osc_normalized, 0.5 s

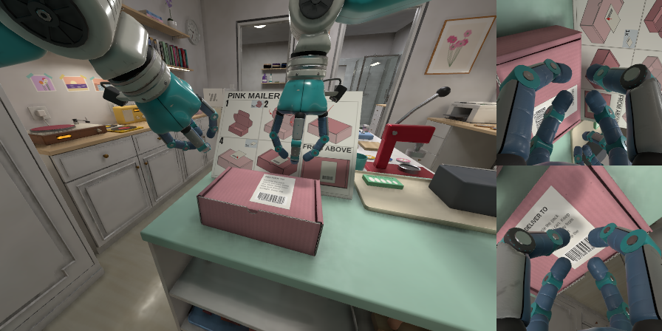R 458 -130 156, -1 0 -100, -91 41 1, 27, tips 0 -20 123, 20 0 123, 0 20 123, -20 0 123. L 484 49 184, 64 -29 -71, 75 43 50, 22, tips 0 18 123, 18 0 123, 0 -18 123, -17 0 123. Base. Head -6 24. Camera 169 -9 266, 91 -9 -41, -10 -100 0

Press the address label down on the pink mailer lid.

[0.075, -0.395, 0.100, 0.000, 0.000, 0.000, 0.58, 0.000, 0.000, 0.000, 0.000, 0.000, 0.000, 0.000, 0.000, 0.000, 0.000, 0.000, 0.000, 0.000, 0.000, 0.000, 0.000, 0.000, 0.000, 0.65, 0.000, 0.000, 0.000, 0.000, 0.000, 0.000, 0.000, 0.000, 0.000, 0.000, 0.000, 0.000, 0.000, 0.000, 0.000, 0.000, 0.000]
